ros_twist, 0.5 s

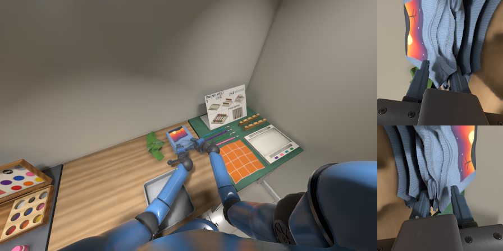R 641 -149 67, 75 38 -54, 48 24 84, 35. L 606 -35 67, 84 11 -53, -52 -7 -85, 35. Base. Camera 107 -15 845, 67 -12 -74, -18 -98 0

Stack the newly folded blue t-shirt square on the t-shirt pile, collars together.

right_twist: {linear: {x: -0.006, y: -0.003, z: 0.002}, angular: {x: 0.00, y: 0.00, z: 0.00}}
right_gripper: {position: 0.035}
left_twist: {linear: {x: -0.005, y: -0.003, z: 0.002}, angular: {x: 0.00, y: 0.00, z: 0.00}}
left_gripper: {position: 0.035}
cmd_vel: {linear: {x: 0.000, y: 0.000}, angular: {z: 0.000}}
